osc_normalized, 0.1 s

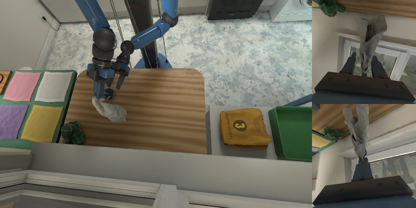R 613 -50 510, 73 -29 -61, 37 93 0, 2. L 512 -49 392, 96 -25 -14, 25 97 0, 45. Base. Camera 812 276 1028, -31 -14 -94, -8 99 -12

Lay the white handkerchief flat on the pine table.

[0.000, 0.000, 0.000, 0.000, 0.000, 0.000, 0.94, 0.027, 0.005, -0.005, 0.000, 0.000, -0.073, 0.03, 0.000, 0.000, 0.000]
